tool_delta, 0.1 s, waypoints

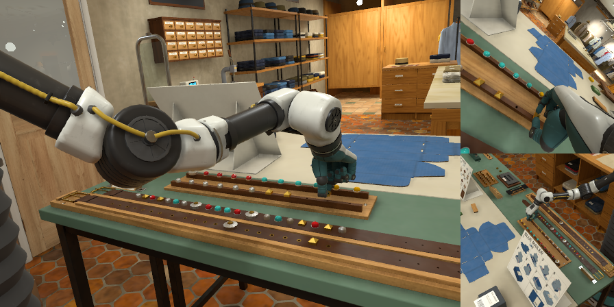R 180 308 701, 0 100 0, 52 0 86, 2, tips 18 33 107, 18 57 108, 7 44 69, -10 41 61, -21 40 55. Base. Camera 343, -3 27 96, 100 10 0

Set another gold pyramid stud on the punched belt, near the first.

R504437488500500501498t500504498i500495498m500500496r500500497l500500499 B500500500
